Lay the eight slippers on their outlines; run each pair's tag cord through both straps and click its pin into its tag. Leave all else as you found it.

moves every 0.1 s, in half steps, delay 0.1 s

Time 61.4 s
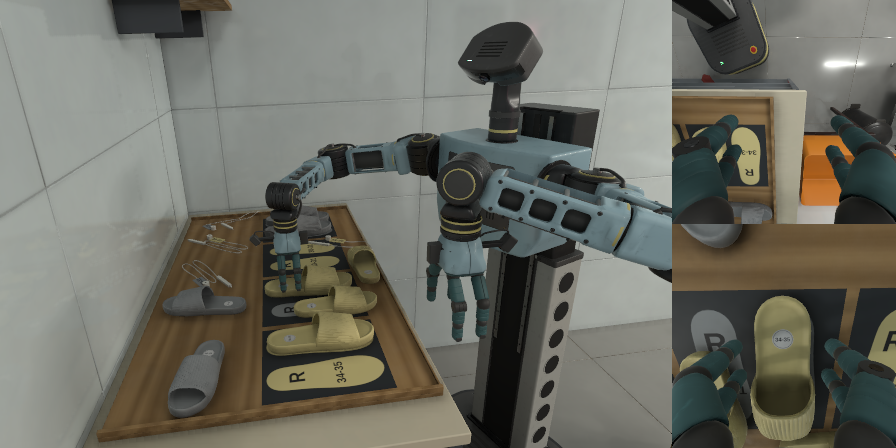C521 R465638506501600500484500599085t519449631i519551631m481551631r481449631e496578577 L546599405500600500516500401096t519556631i519444631m481443631r481556631e616563379

R503526500
hold
hold
hold
R501498501
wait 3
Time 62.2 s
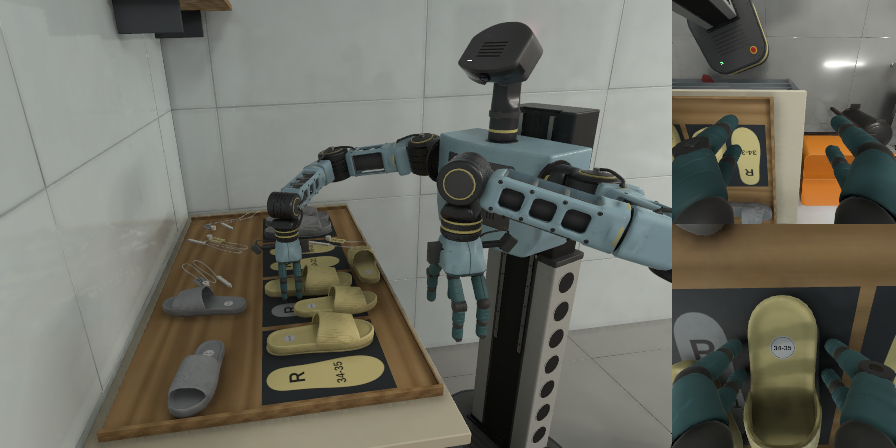C521 R466643506500600500484500599085t519449631i519551631m481551631r481449631e496580576 L546599405500600500516500401096t519556631i519444631m481443631r481556631e616563379

R500498503
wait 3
Rt500507500i500495500m500494500r500505500
Rt500513500i500489500m500488500r500512500
Ri500489500m500488500
Rt500512500i500489500m500488500r500511500
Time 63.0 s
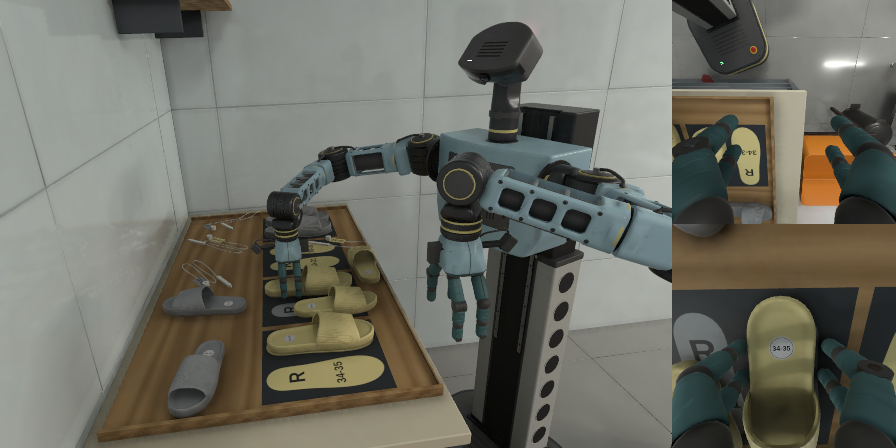C521 R465643507500600500484500599071t519458631i519545631m481544631r481455631e496580577 L546599405500600500516500401096t519556631i519444631m481443631r481556631e616563379

Rt500512500i500489500m500498500r500501500
Rt500501500i500499500r500501500
Rt500504499i500492499m500490499r500509499
Rt500509498i500483498m500480498r500518498
Rt500514498i500478497m500476497r500522497
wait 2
R501474501 L503498500
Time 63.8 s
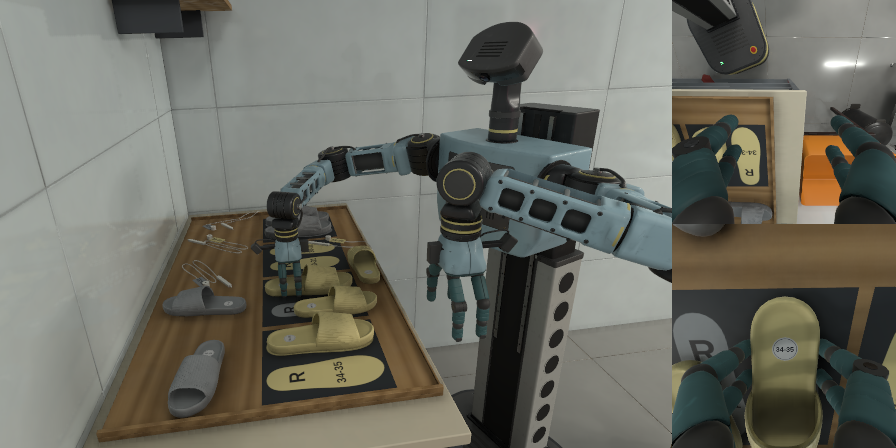C521 R465643507500600500484500599059t519463631i519539631m481540631r481459631e496580577 L546599405500600500516500401096t519556631i519444631m481443631r481556631e616563379

R501446501e497474503
R501412501e496466501
R503392500
R503398500500500500500
R501418501 L503500500
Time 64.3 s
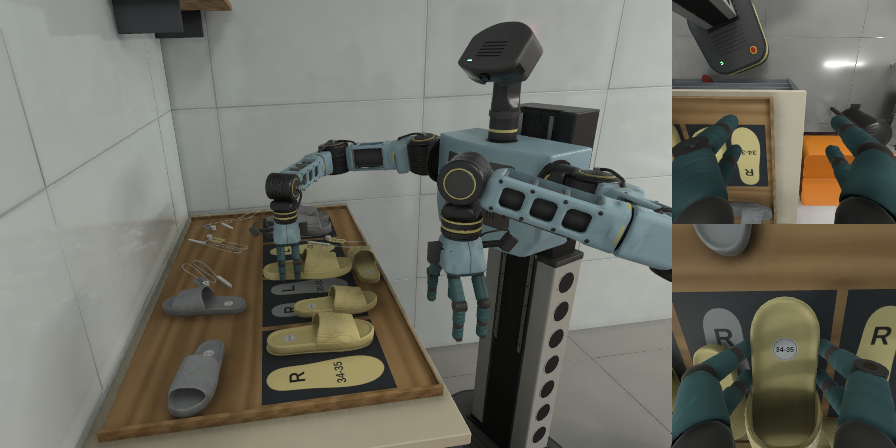C521 R465629507500600500484500599059t519463631i519539631m481540631r481459631e496575577 L546599405500600500516500401096t519556631i519444631m481443631r481556631e616563379

R501450501
hold
hold
hold
hold
B501502505
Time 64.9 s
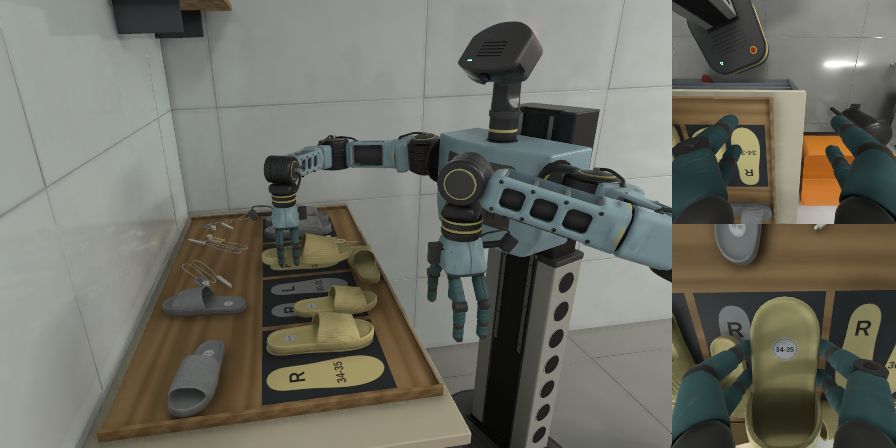C521 R465620507500600500484500599059t519463631i519539631m481540631r481459631e495572577 L546599405500600500516500401096t519556631i519444631m481443631r481556631e616563379

B503507519
B505513537
L503502494501500501500 B507517550
L506502494 B507517551
B506514542
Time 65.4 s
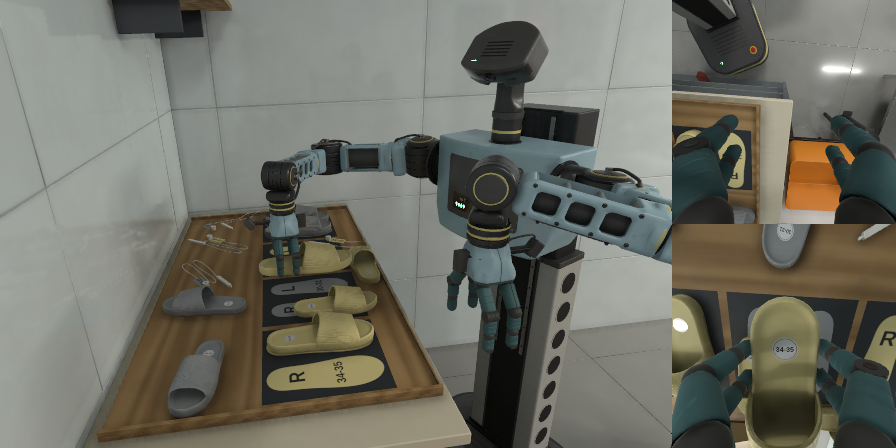C521 R466621489500600500475501597059t519463631i519539631m481540631r481459631e490572562 L557599395500600500526500403096t519556631i519444631m481443631r481556631e629563375

B504508524
hold
hold
hold
L501500499
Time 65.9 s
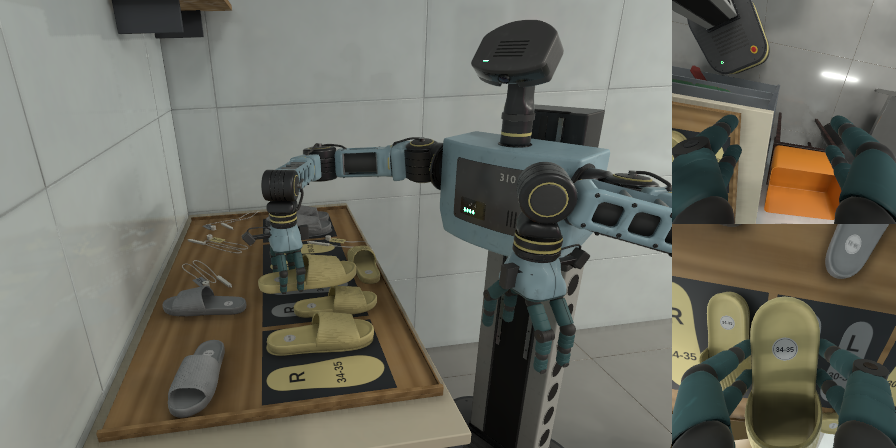C521 R469620474500600500467500594059t519463631i519539631m481540631r481459631e486572548 L567599388500600500533500406096t519556631i519444631m481443631r481556631e640563374

hold
hold
hold
hold
R507498476500502500500
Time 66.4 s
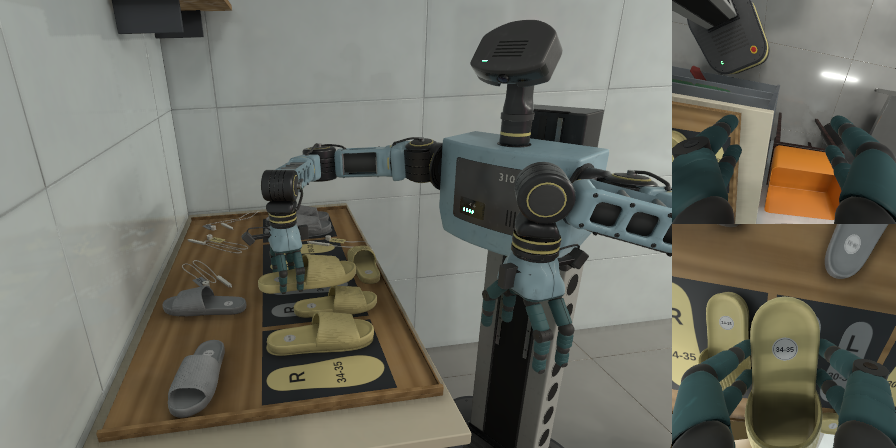C521 R469620473500600500467500594059t519463631i519539631m481540631r481459631e486572548 L566599387500600500533500406096t519556631i519444631m481443631r481556631e640563374

R515498445500506500500
R524498404500510500500
R531498374500512500500
R536498354500514500500
R538500347500514500500
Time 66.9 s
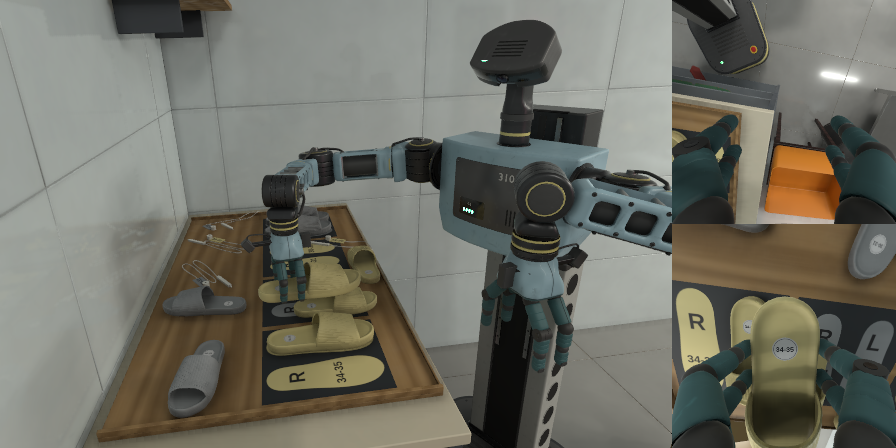C521 R472620461500600500471500596059t519463631i519539631m481540631r481459631e484573536 L566599387500600500533500406096t519556631i519444631m481443631r481556631e640563374

R538506344499516501500
R538518350499516501500
R531554379499512501500
R522588418499508501500
R512600459
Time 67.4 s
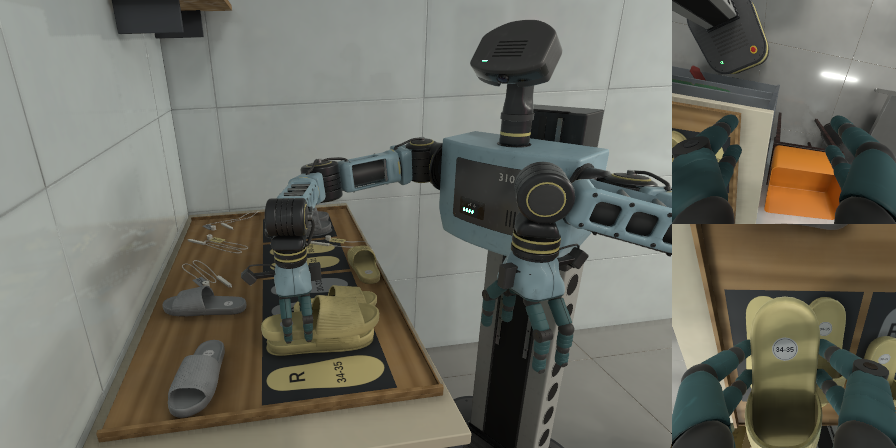C521 R478622432501600501481499598059t519463631i519539631m481540631r481459631e490573504 L566599387500600500533500406096t519556631i519444631m481443631r481556631e640563374

R504590484
R501568499
R500550503
R500528503
hold
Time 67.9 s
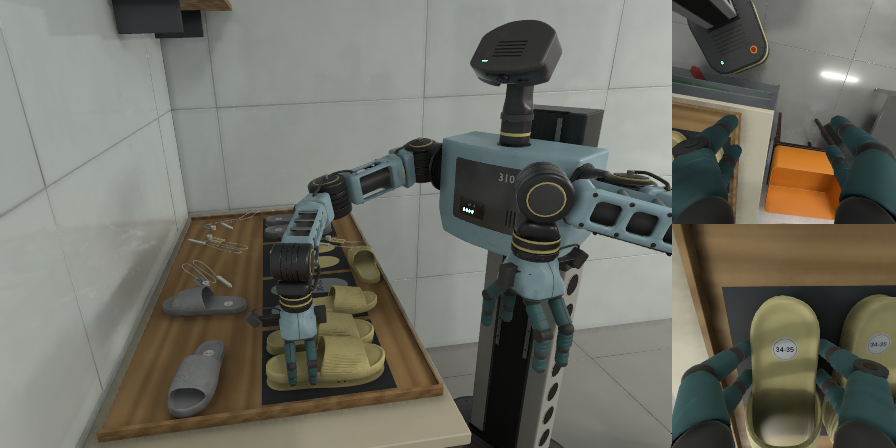C521 R480641423500600501483499599059t519463631i519539631m481540631r481459631e494580498 L567599387500600500533500406096t519556631i519444631m481443631r481556631e640563374

hold
hold
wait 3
R501498504
hold
hold
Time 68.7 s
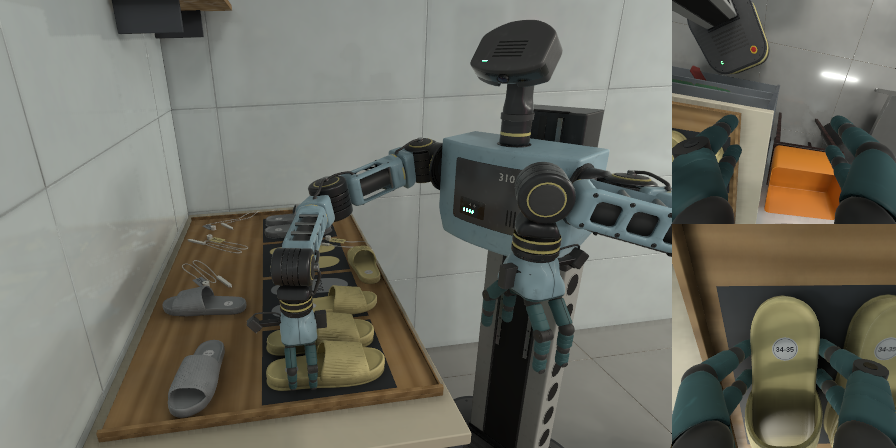C521 R480643424500600500483500599059t519463631i519539631m481540631r481459631e495581499 L567599387500600500533500406096t519556631i519444631m481443631r481556631e640563374

hold
R500500503t500510499i500485498m500483498r500516498
Rt500503500i500495500m500494500r500505500
Rt500499500i500501500m500501500r500499500
Rt500497500i500503500m500503500r500497500
Rt500495500i500505500m500505500r500495500
R501498504499500501500t500490500i500508500m500508500r500492500
Rt500492500i500506500m500505500r500495500
Rt500495500i500503500m500502500r500498500
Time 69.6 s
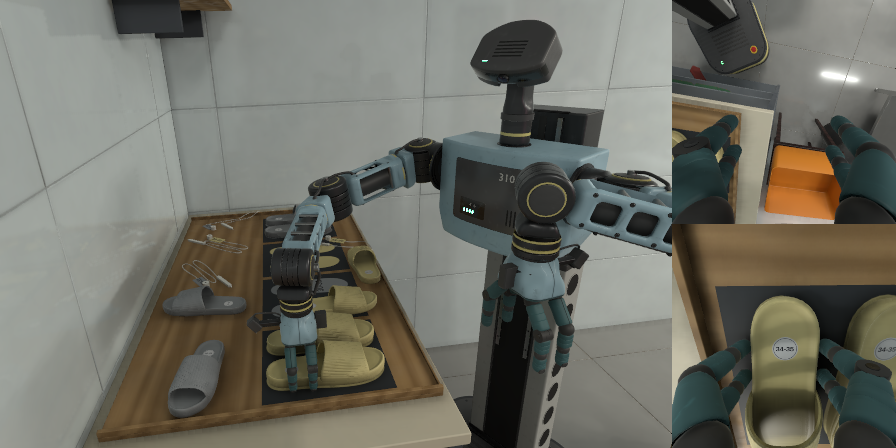C521 R480643424500600500483500599071t519457631i519544631m481546631r481454631e494581499 L567599387500600500533500406096t519556631i519444631m481443631r481556631e640563374

Rt500499500m500499500r500501500
hold
hold
R501474501
R500444503
R502406513
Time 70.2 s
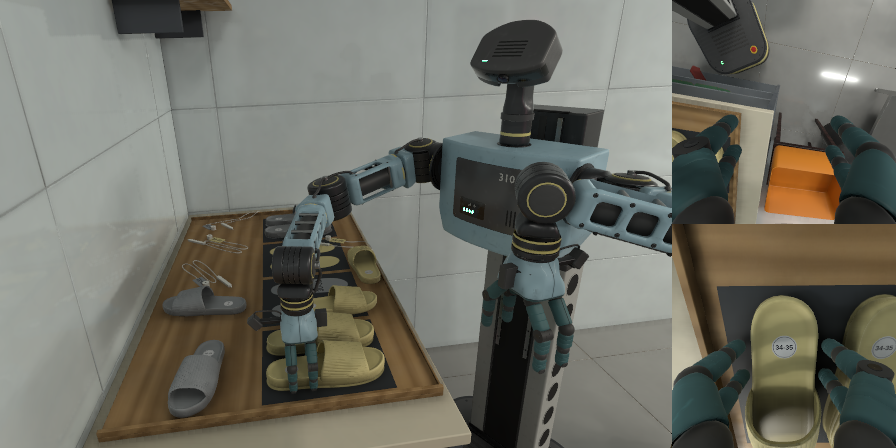C521 R480641424500600500483500599078t519453631i519547631m481547631r481453631e494581499 L567599387500600500533500406096t519556631i519444631m481443631r481556631e640563374

R503386528
R507396568
R510422607
R512456640501498499500
R513480655
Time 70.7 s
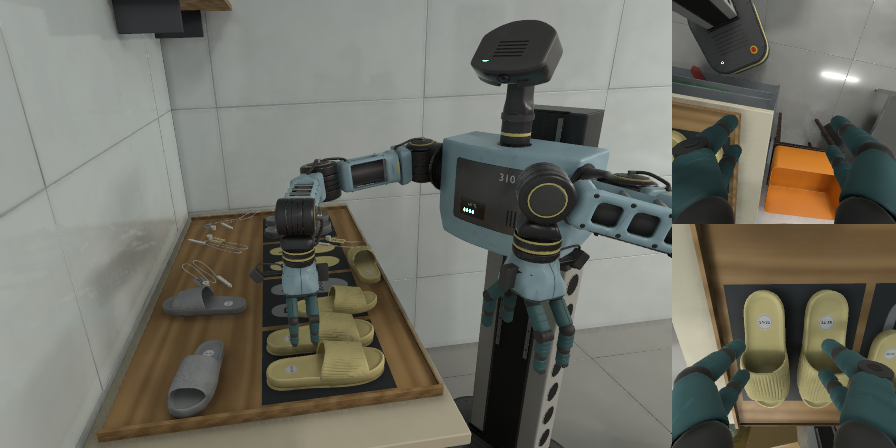C521 R481622435499600499483501599078t519453631i519547631m481547631r481453631e488573509 L567599387500600500533500406096t519556631i519444631m481443631r481556631e640563374

R513494661501498499500
R515500660501498499500
R515500657
R515500648503498497500
R514500623
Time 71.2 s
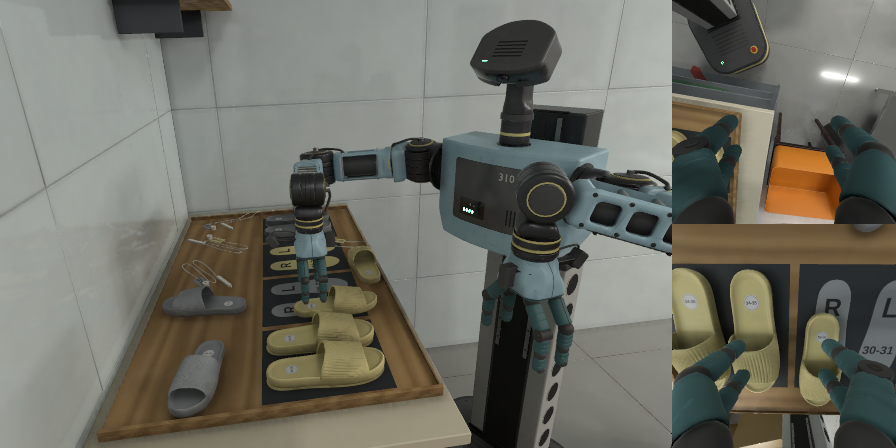C521 R484620467499600498482501598078t519453631i519547631m481547631r481453631e485573541 L566599387500600500533500406096t519556631i519444631m481443631r481556631e640563374

R511502592
R506500554
hold
R503500508
hold
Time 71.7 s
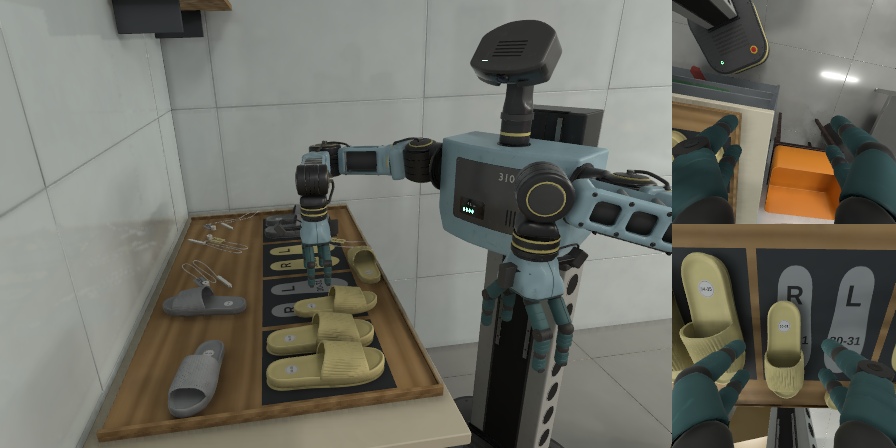C521 R485620482500600499481501598078t519453631i519547631m481547631r481453631e490572558 L566599387500600500533500406096t519556631i519444631m481443631r481556631e640563374

hold
R501518504
R503540506501498501500
R502568507
R501584504
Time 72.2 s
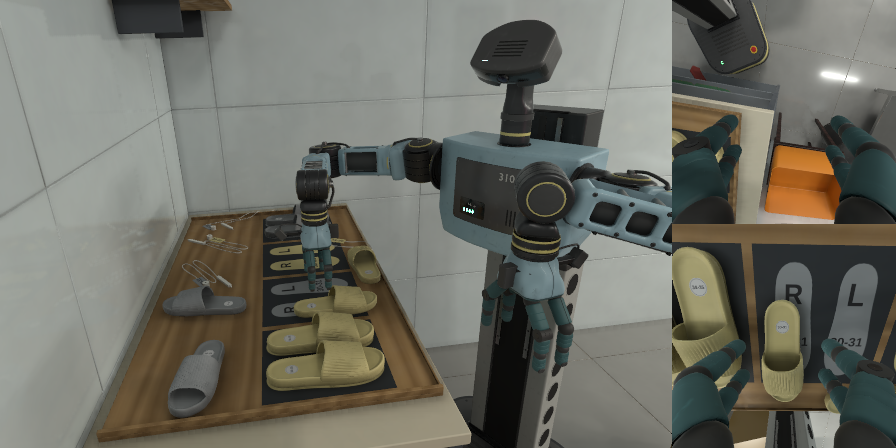C521 R485623482500600500481500598078t519453631i519547631m481547631r481453631e490573559 L566599387500600500533500406096t519556631i519444631m481443631r481556631e640563374

R501586504
R503578503
R503562503
R501544501
R501526501
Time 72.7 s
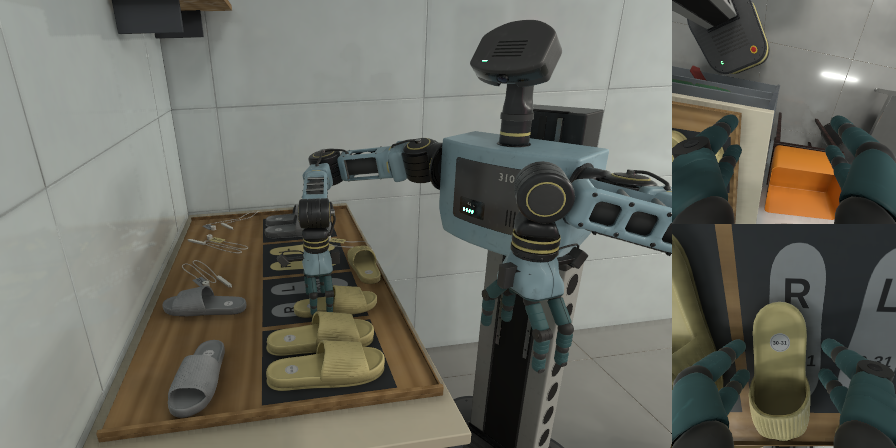C521 R485641483500600501480499598078t519453631i519547631m481547631r481453631e490578559 L566599387500600500533500406096t519556631i519444631m481443631r481556631e640563374

hold
hold
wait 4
R501498499
hold
hold
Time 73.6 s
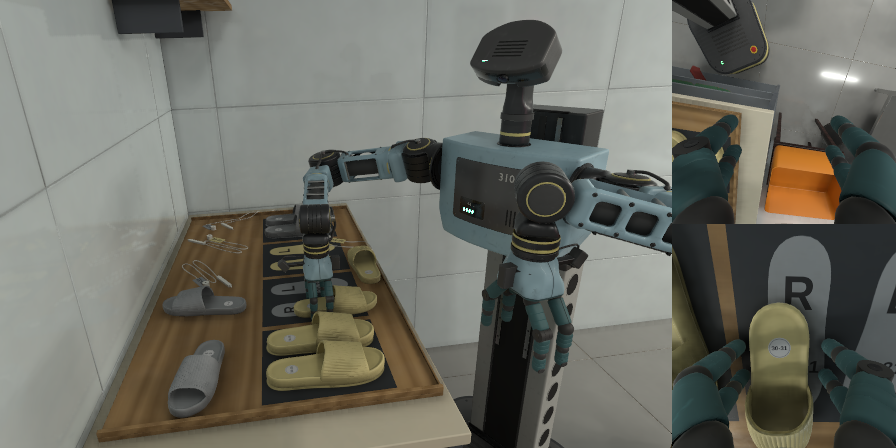C521 R485643483500600500480500598078t519453631i519547631m481547631r481453631e490579559 L566599387500600500533500406096t519556631i519444631m481443631r481556631e640563374

hold
hold
Rt500513500i500489500m500488500r500512500
hold
Rt500512500i500489500m500488500r500512500
Rt500512500i500489500m500488500r500512500
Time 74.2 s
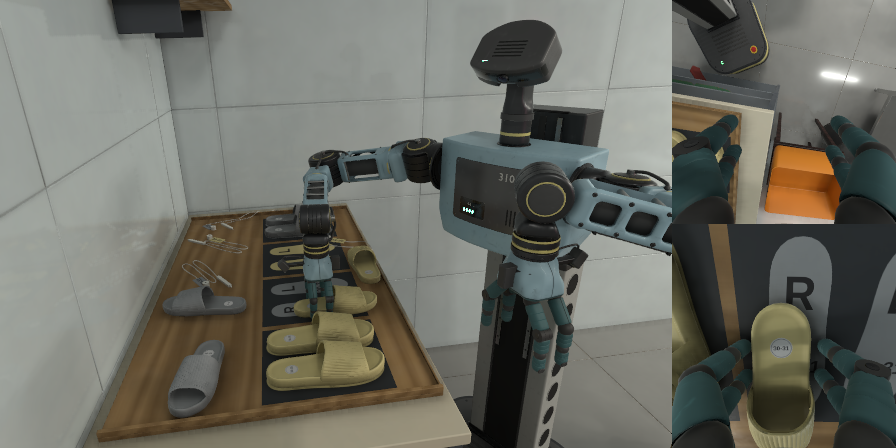C521 R485643483500600500480500598063t519462631i519541632m481540631r481460631e490579558 L566599387500600500533500406096t519556631i519444631m481443631r481556631e640563374

Rt500512500i500493500m500501500r500499500
Rt500502499i500495499m500495499r500505499
Rt500506499i500486498m500485498r500513498
Rt500510497i500477495m500476495r500521496
Rt500513497r500521496
Rm500478496r500522496
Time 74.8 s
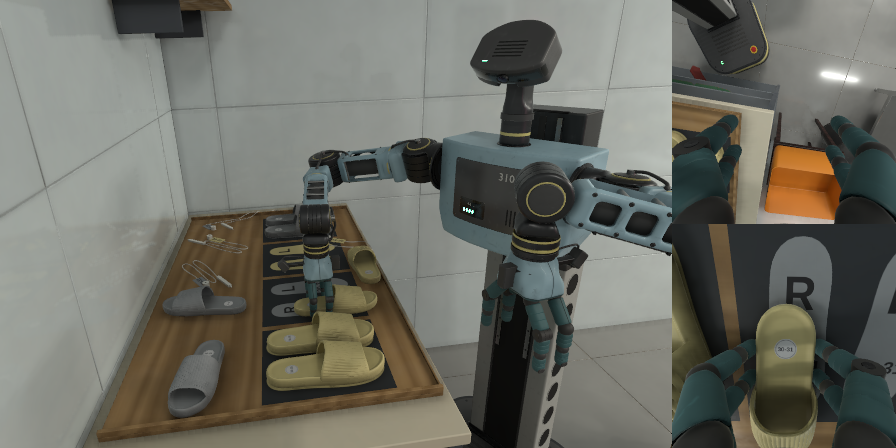C521 R485643483500600500480500598052t519467631i519536631m481537631r481463631e490579558 L566599387500600500533500406096t519556631i519444631m481443631r481556631e640563374

Ri500480496
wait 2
R501470501e497484500
R500438503
R496398516
R488378536
R473394577
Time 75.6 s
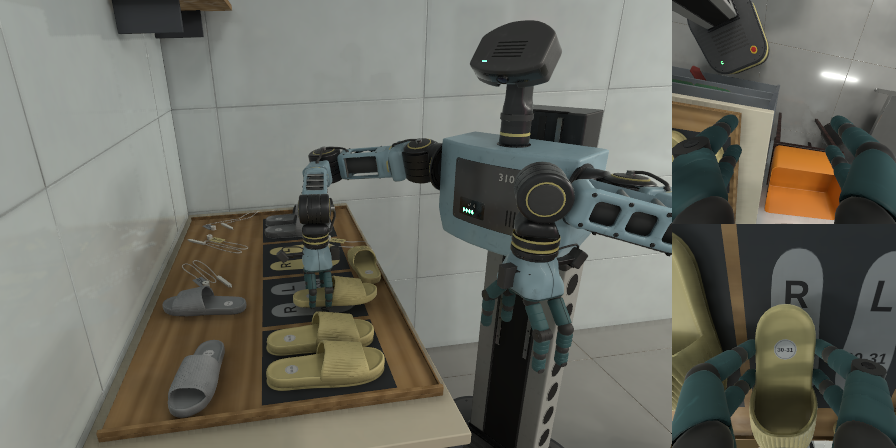C521 R485635483499600500480500598052t519467631i519536631m481537631r481463631e490575560 L566599387500600500533500406096t519556631i519444631m481443631r481556631e640563374

R458428615500502500500
R445464645
R440486656
R438496661501502499500
R440500662501502499500
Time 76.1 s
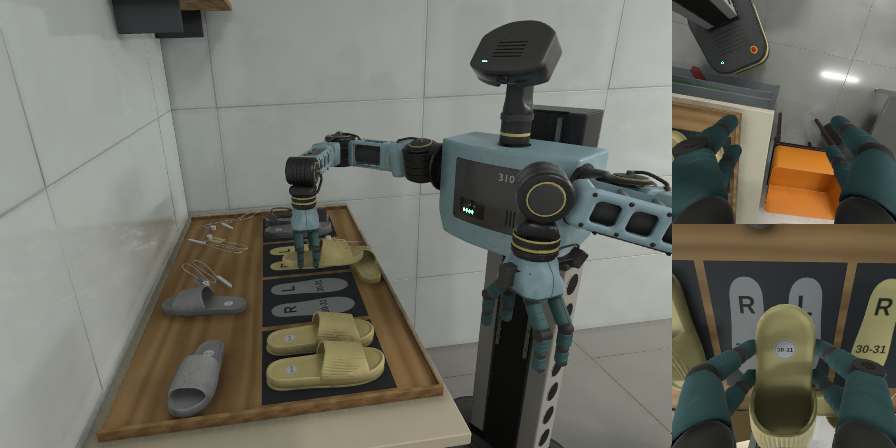C521 R476620505499600499481501598052t519467630i519536631m481537631r481463631e502569578 L566599387500600500533500406096t519556631i519444631m481443631r481556631e640563374

R438502663501504499500
R441512658e571484550
R451550631e550490532
R466588598e530496518
R480602558e509500506
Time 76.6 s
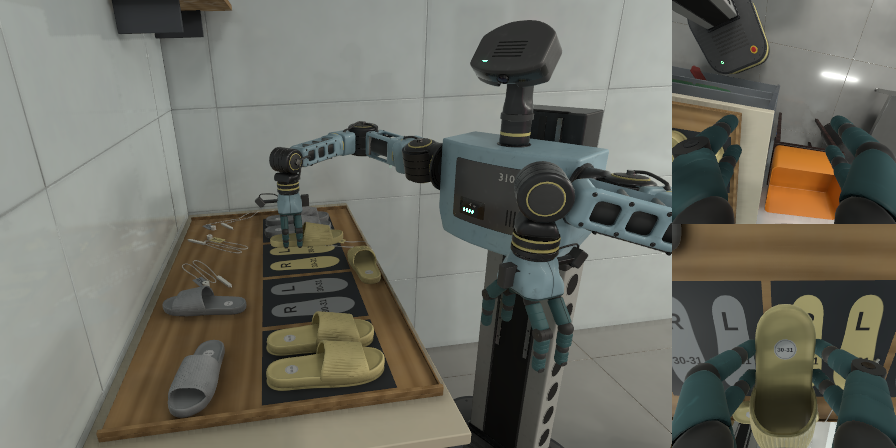C521 R464623537501600499483501598052t519467630i519536631m481537631r481463631e518564591 L566599387500600500533500406096t519556631i519444631m481443631r481556631e640563374

R490594530e496502499
R499572510e489506494
R501552504
R504530501
hold
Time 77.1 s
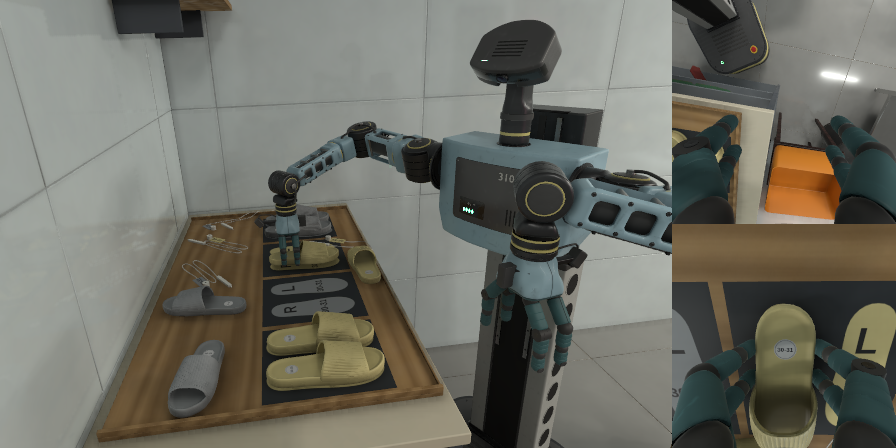C521 R461641544501600500483501599052t519467630i519536631m481537631r481463631e518565591 L566599387500600500533500406096t519556631i519444631m481443631r481556631e640563374

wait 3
Rt500506499i500490499m500489499r500511499
Rt500501500i500501500m500501500r500501500
Rt500498500i500502500m500502500r500498500
Rt500496500i500504500m500504500r500496500
Rt500490500i500507500m500507500r500492500
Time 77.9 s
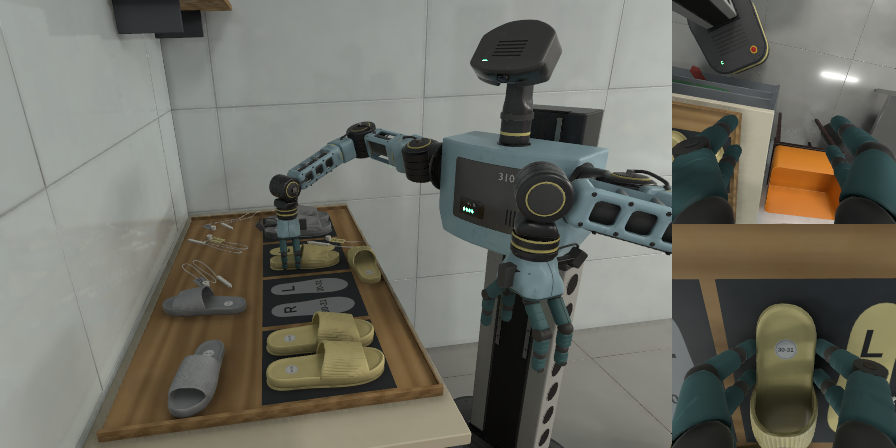C521 R461643545500600500483500599056t519466631i519538631m481539631r481461631e518565591 L566599387500600500533500406096t519556631i519444631m481443631r481556631e640563374

Rt500490500
Rt500494500i500504500m500503500r500497500
Ri500501500
Rm500499500r500501500
hold
Rr500501500
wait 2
R501472501
R501440501
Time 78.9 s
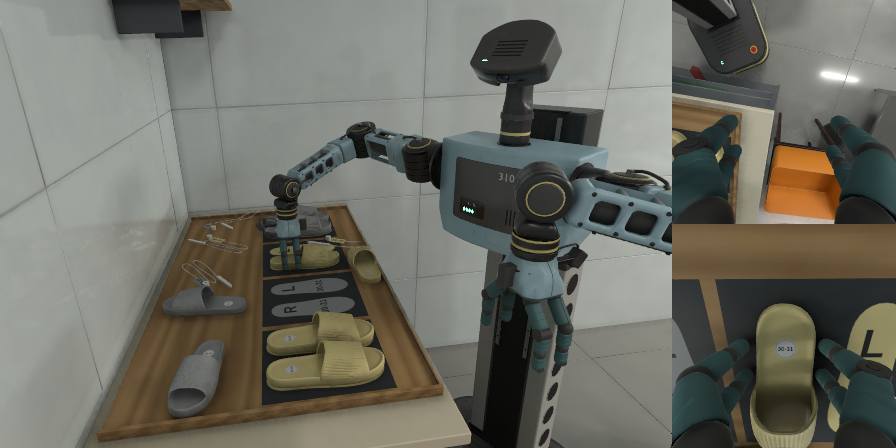C521 R461643545500600500483500599071t519456631i519544631m481544631r481456631e518565591 L566599387500600500533500406096t519556631i519444631m481443631r481556631e640563374

R501404501
R503384500
R503388500
R503410500
R503444500
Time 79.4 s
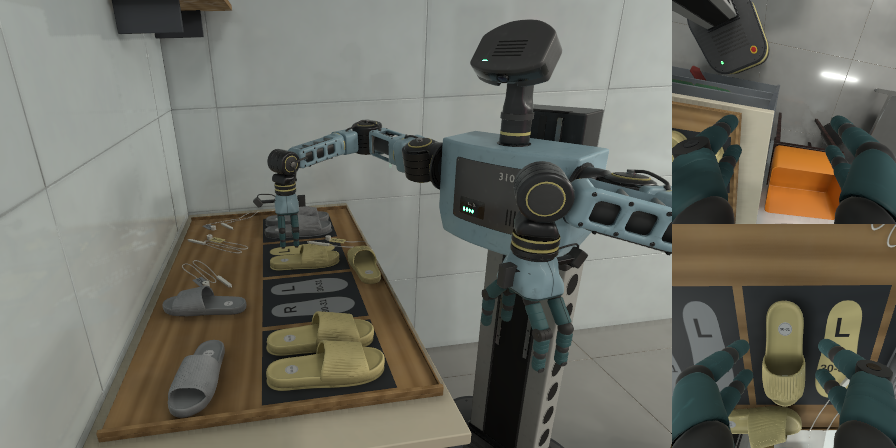C521 R461623545500600500483500599071t519456631i519544631m481544631r481456631e521563593 L566599387500600500533500406096t519556631i519444631m481443631r481556631e640563374

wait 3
R501498501
hold
Rt500499501i500501500m500501500r500499500
Rt500494502i500506501m500506501r500494501
Rt500486501i500515501m500514501r500486501
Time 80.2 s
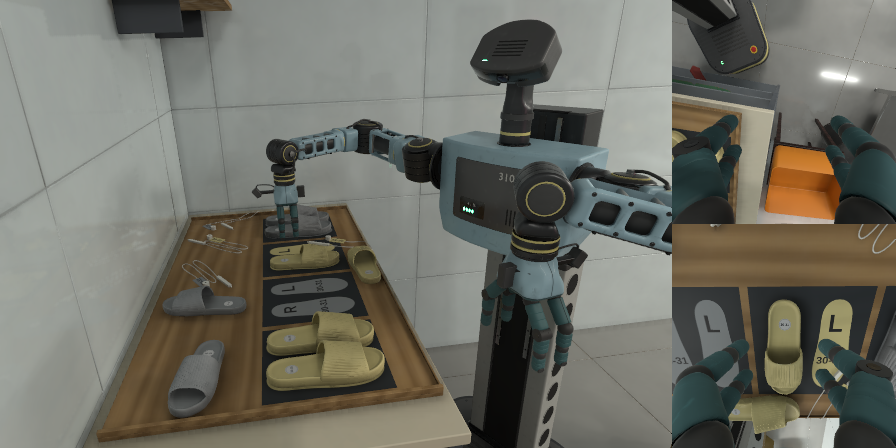C521 R461618545500600500483500599071t519456631i519544631m481544631r481456631e521563593 L566599387500600500533500406096t519556631i519444631m481443631r481556631e640563374

Rt500482500i500520500m500519500r500481500
Rt500484499i500517499m500517499r500483499
hold
hold
hold
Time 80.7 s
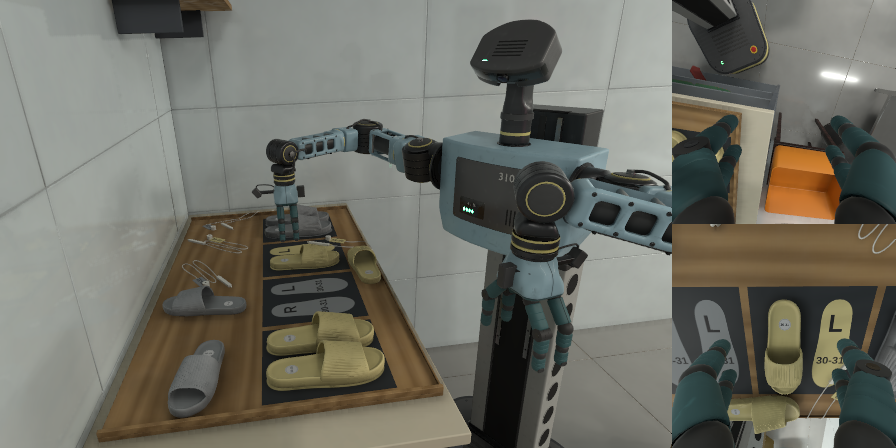C521 R461618545500600500483500599112t519435631i519565631m481564631r481436631e521563593 L566599387500600500533500406096t519556631i519444631m481443631r481556631e640563374

hold
R501498504500518500500t500512500i500488500m500487500r500512500 L503500503
R503498511500536500500
R503498520500564500500t500511500i500489500m500488500r500512500e513502507 L504498504
R505498527500582500500t500510499i500489499m500489499r500511499e513502507 L503498503
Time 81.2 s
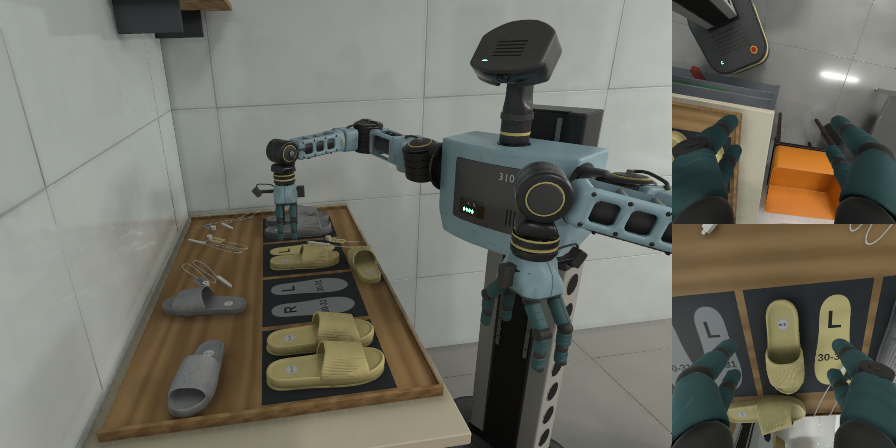C521 R461618546500600500495500600095t519445632i519556631m481556631r481444631e521563593 L566599388500600500533500406096t519556631i519444631m481443631r481556631e640563374

R505498532500598500500t500511499i500489500m500489498r500511499e517502508
R503498534500604500500t500511494i500489495m500488493r500512494e517500508
R505500535500606500500t500513486i500488488m500486486r500513487
R505498532501608501500t500516483i500483483m500484483r500517483
R505500532501608501500t500513485i500485484m500487485r500514485
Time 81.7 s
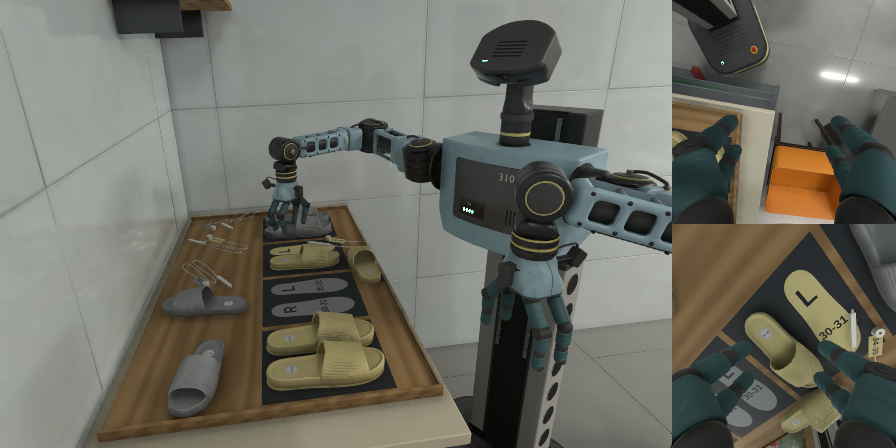C521 R461618552500600499561500579061t519463623i519540625m481538623r481461624e525563595 L566599388500600500533500406096t519556631i519444631m481443631r481556631e639563374

R505498532500608500500t500510490i500489488m500490490r500510489
R505498532500608500500t500508495i500492492m500491494r500508493e514498505
R505498532501608499500t500509498i500492496m500491497r500508496
R505500532501606499500t500504499i500491498m500491498r500509498
R505500532500606500500t500505499i500497499m500494499r500503499
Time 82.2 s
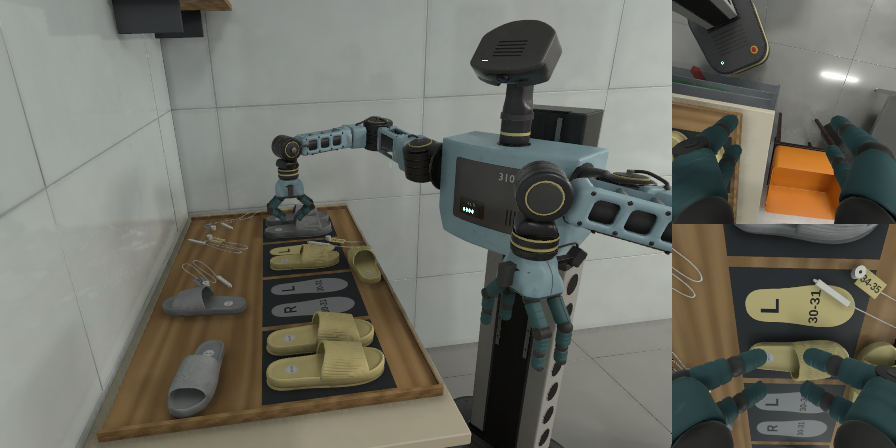C521 R462618559500600500599500512028t519479610i519523610m481522610r481477610e529562596 L566599388500600500533500406096t519556631i519444631m481443631r481556631e639563374

R505498532500608500500t500501499i500499499m500499499r500501499
R505498535500608500500t500503499i500497498m500497498r500503498e513500504
R505498535500608500500t500502500i500496500m500499500r500503500
R505498535500608500500t500502499i500496498m500496498r500504498
R503498534500608500500t500504498i500493497m500493497r500507497
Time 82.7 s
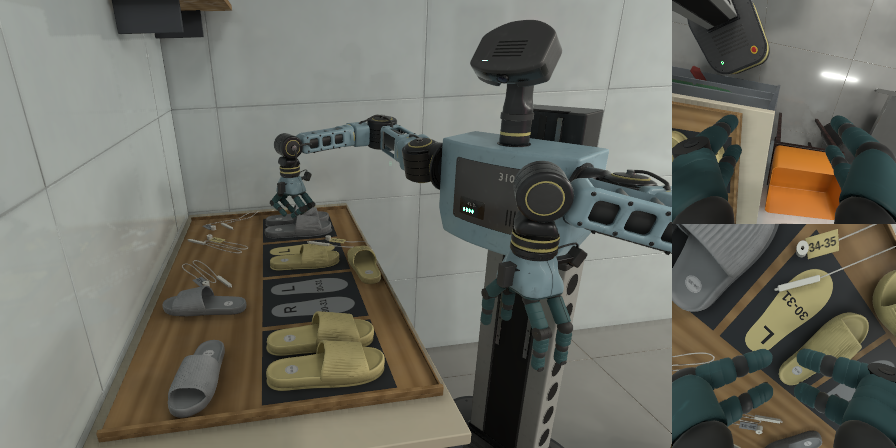C521 R462618566500600500579500439019t519483609i519518609m481517608r481482608e532561597 L566599388500600500533500406096t519556631i519444631m481443631r481556631e639563374

R503498534500608500500t500500501i500500501m500500501r500500501e511496503
R503498534500608500500r500499502e511496503
R506498534500606500500e511498503
R505498532501604499500t500499500i500501501e511496503
R505500530501598499500e507494501
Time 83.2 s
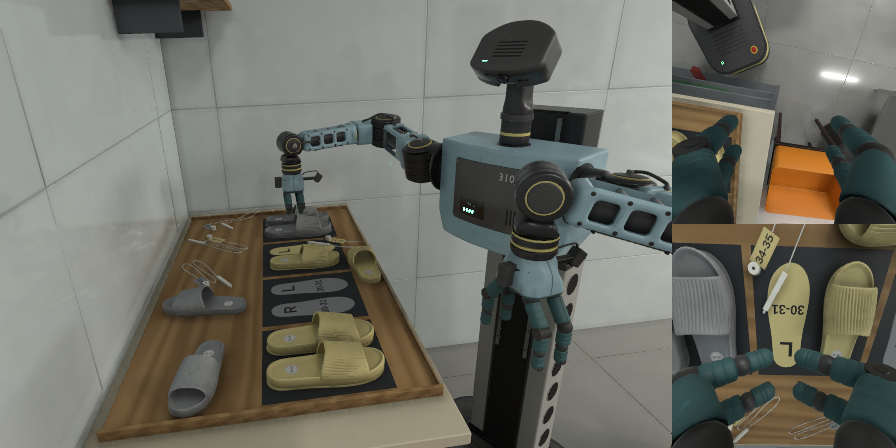C521 R463618573500600500513500401017t519483609i519517609m481516609r481483609e535560598 L566599388500600500533500406096t519556631i519444631m481443631r481556631e639563374

R505500524500580500500e507496501
R504500518500558500500
R503498511500534500500
hold
hold
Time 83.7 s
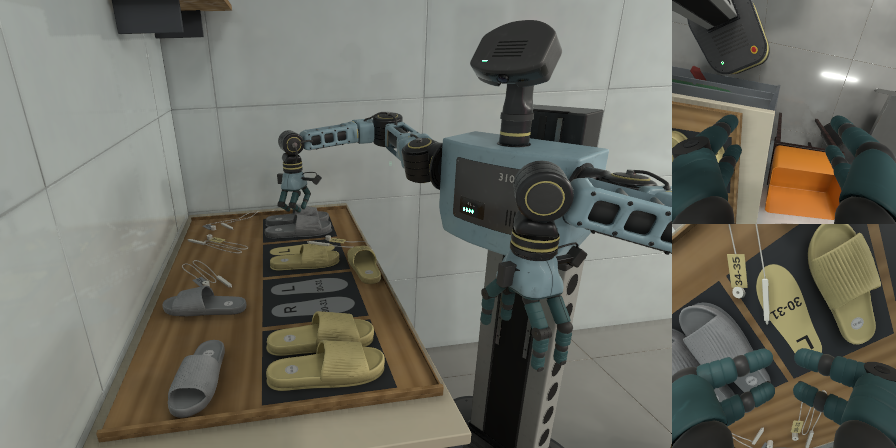C521 R463618578501600500466500406018t519483609i519517609m481517609r481483609e537559598 L566599388500600500533500406096t519556631i519444631m481443631r481556631e639563374

hold
hold
B496502500
B485508500
B473516500
B466520499
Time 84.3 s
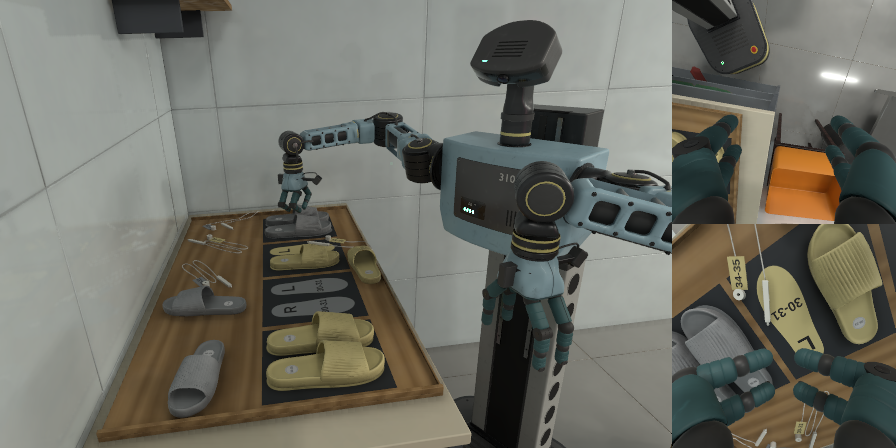C521 R465619578501600500465500406018t519483609i519517609m481517609r481483609e539559599 L568600388500600500533500406096t519556631i519444631m481443631r481556631e642563374

B468518499
B480512500
hold
hold
hold
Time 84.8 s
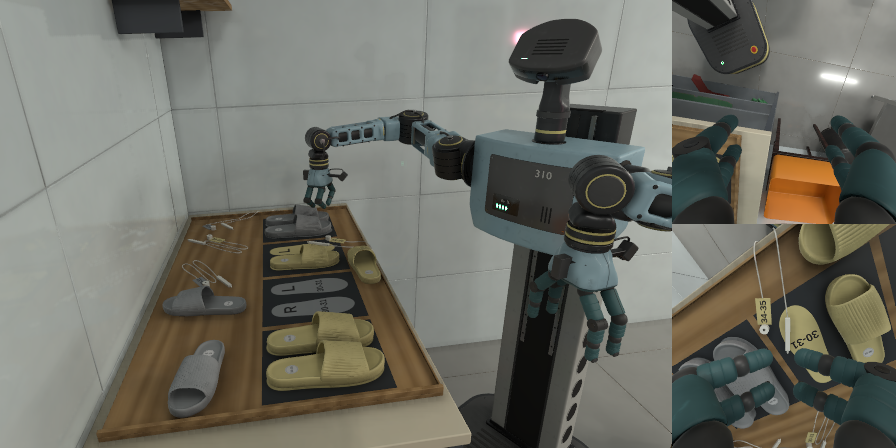C521 R482617581500600500465500406018t519483609i519517609m481517609r481483609e554559601 L585599391499600500533500406096t519556631i519444631m481443631r481556631e656563376

hold
hold
hold
hold
hold
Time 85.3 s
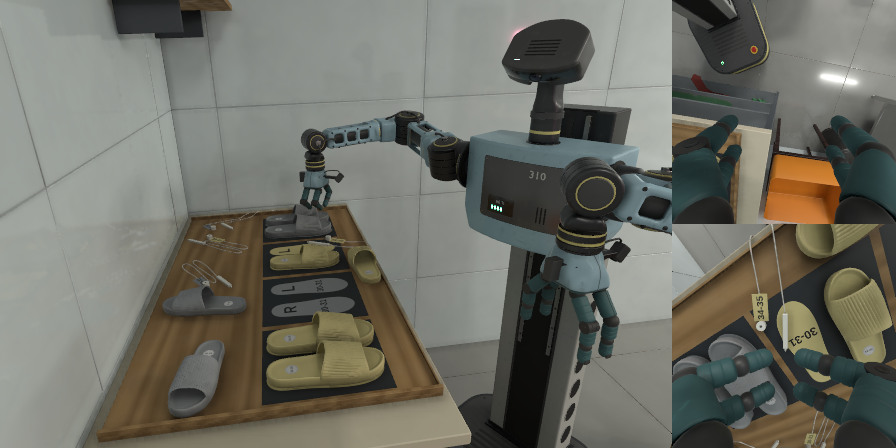C521 R480618581500600500465500406018t519483609i519517609m481517609r481483609e553559601 L583599391500600500533500406096t519556631i519444631m481443631r481556631e656563376

hold
hold
hold
hold
hold
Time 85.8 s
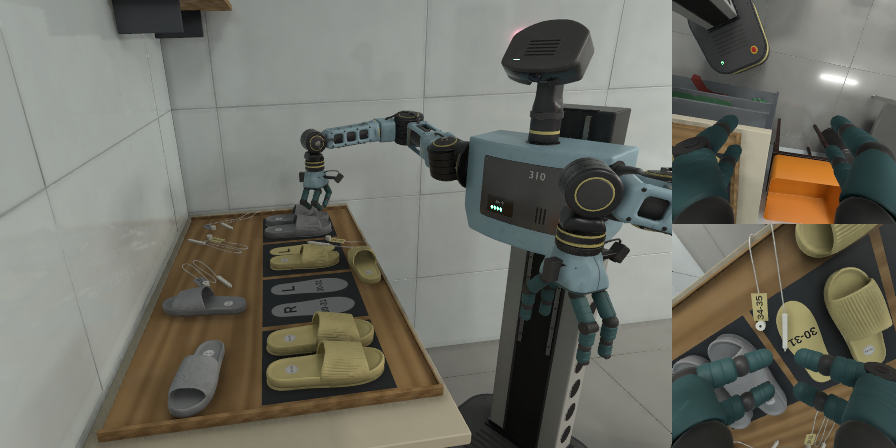C521 R480618581501600500465500406018t519483609i519517609m481517609r481483609e553559601 L583599391500600500533500406096t519556631i519444631m481443631r481556631e656563376

R501522499
R503546500
R503560500501500501500
R503558500
R503540500
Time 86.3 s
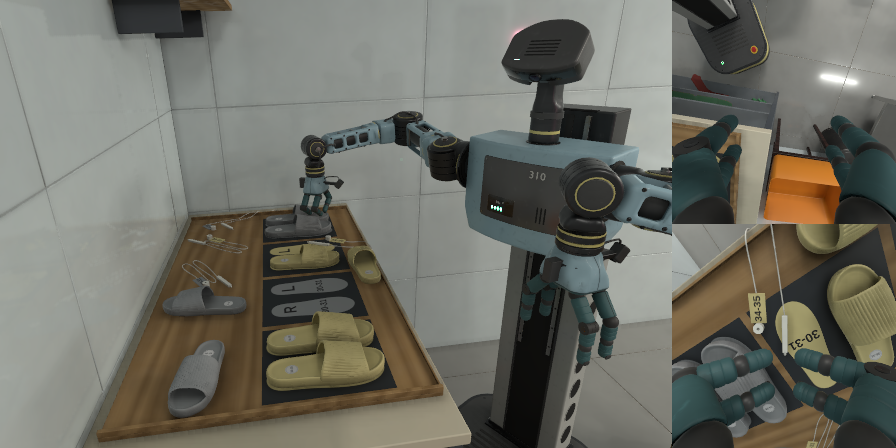C521 R480624580501600500465500406018t519483609i519517609m481517609r481483609e553559601 L583599391500600500533500406096t519556631i519444631m481443631r481556631e656563376

hold
hold
hold
hold
R503522500499500501500
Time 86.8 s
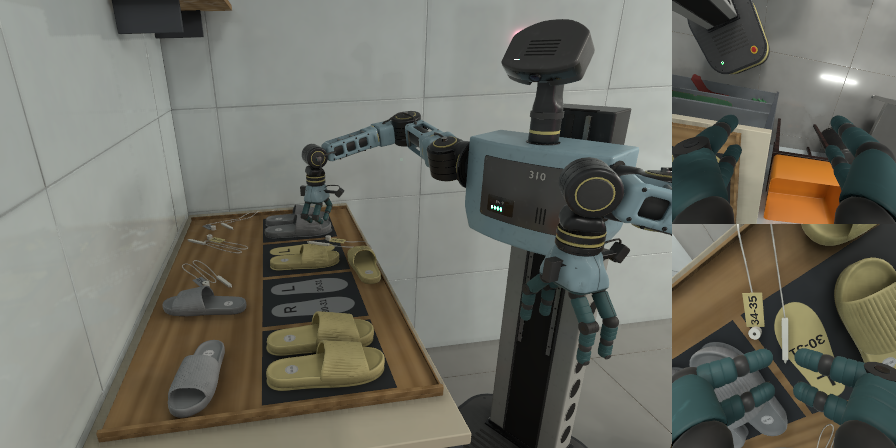C521 R480629580500600500465501406018t519483609i519517609m481517609r481483609e552559601 L583599391500600500533500406096t519556631i519444631m481443631r481556631e656563376

R503548500
R503574500e486512497
R503584500e483518497
R504574499e482514496
R504556501e484510496
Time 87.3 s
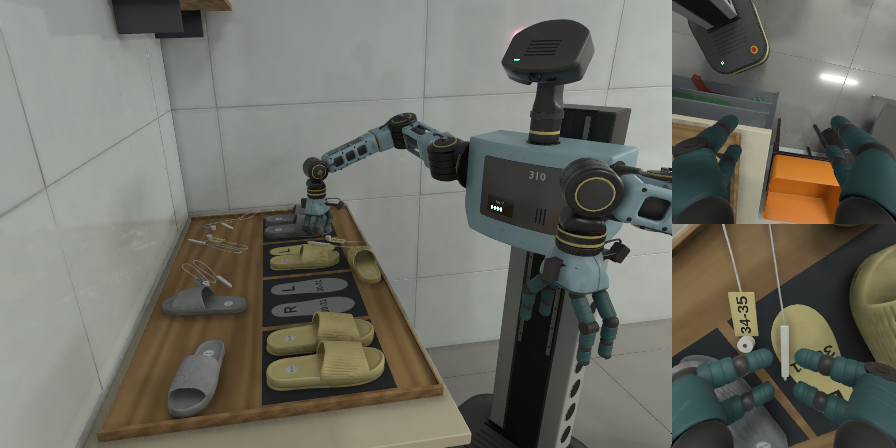C521 R480641580500600500465500406018t519483609i519517609m481517609r481483609e550561600 L583599391500600500533500406096t519556631i519444631m481443631r481556631e656563376

R504540501
R503528500
R503518500
hold
hold
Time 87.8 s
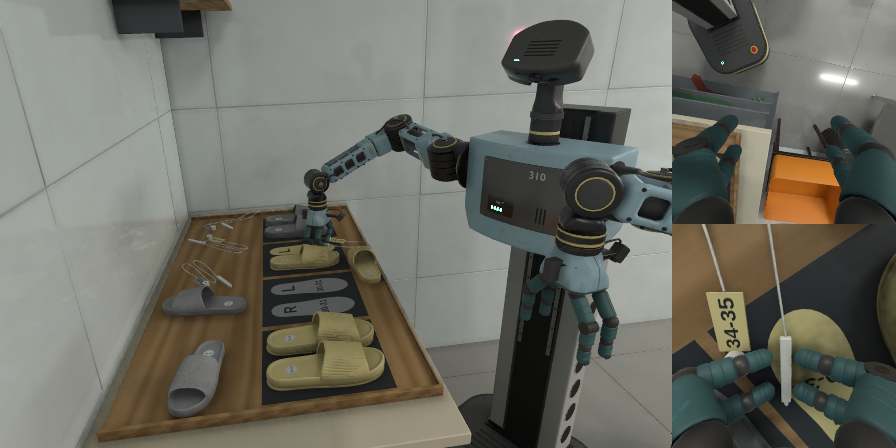C521 R480649580500600500465500406018t519483609i519517609m481516609r481483609e547562600 L583599391500600500533500406096t519556631i519444631m481443631r481556631e656563376

hold
R503496500m500501500
R503492500
hold
hold
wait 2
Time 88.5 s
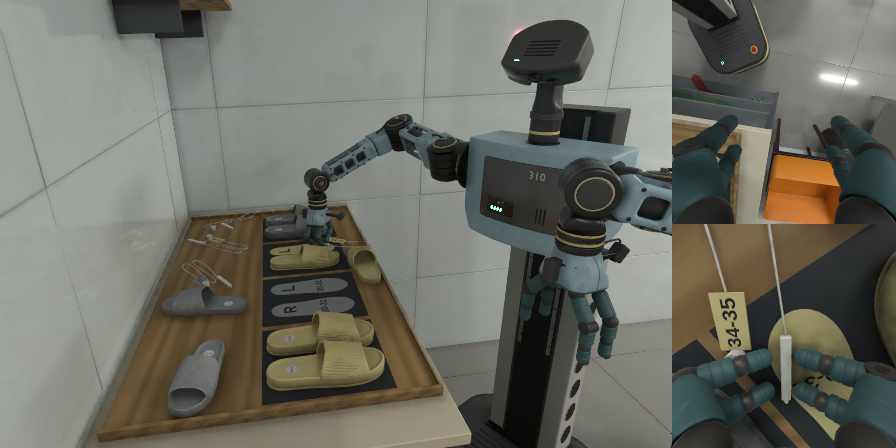C521 R480648580500600500465500406018t519483609i519517609m481517609r481483609e548562600 L583599391500600500533500406096t519556631i519444631m481443631r481556631e656563376

hold
Rt500505500i500495500m500495500r500505500
hold
Rt500505500i500495500m500495500r500505500
Rt500505500i500495500m500495500r500505500
Rt500505500i500495500m500495500r500505500
